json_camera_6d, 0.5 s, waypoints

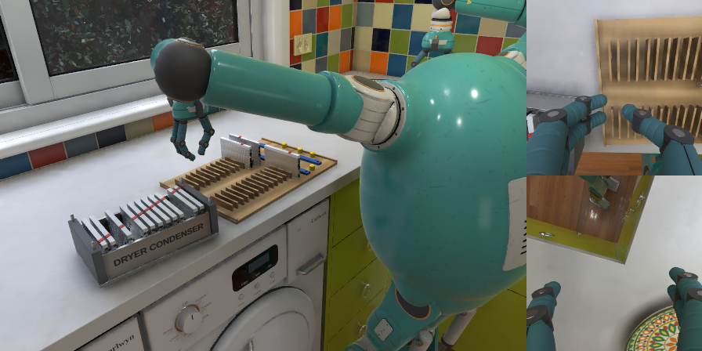R 527 -299 1289, 2 89 45, -90 -18 40, 126, tips 0 -75 146, 12 74 147, -12 74 147. L -169 -60 1023, 2 90 44, 73 -32 61, 18, tips 0 18 145, 12 -17 147, -12 -17 147. Base. Camera 525, -3 -89 -45
{"right": {"position": [0.527, -0.299, 1.289], "rotation": [-0.432, 0.416, -0.800, -0.901, -0.176, 0.396], "gripper": 0.126, "thumb": [0.000, -0.075, 0.146], "index": [0.012, 0.074, 0.147], "middle": [-0.012, 0.074, 0.147]}, "left": {"position": [-0.169, -0.060, 1.023], "rotation": [-0.683, -0.305, 0.664, 0.730, -0.316, 0.606], "gripper": 0.018, "thumb": [0.000, 0.018, 0.145], "index": [0.012, -0.017, 0.147], "middle": [-0.012, -0.017, 0.147]}, "base": [0.000, 0.000, 0.000]}

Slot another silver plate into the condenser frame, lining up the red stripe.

{"right": {"position": [0.527, -0.299, 1.289], "rotation": [-0.431, 0.414, -0.802, -0.902, -0.176, 0.395], "gripper": 0.126, "thumb": [0.000, -0.075, 0.146], "index": [0.012, 0.074, 0.147], "middle": [-0.012, 0.074, 0.147]}, "left": {"position": [-0.097, -0.135, 1.193], "rotation": [-0.734, -0.280, 0.618, 0.678, -0.341, 0.651], "gripper": 0.018, "thumb": [0.000, 0.019, 0.146], "index": [0.012, -0.017, 0.147], "middle": [-0.012, -0.017, 0.147]}, "base": [0.000, 0.000, 0.000]}
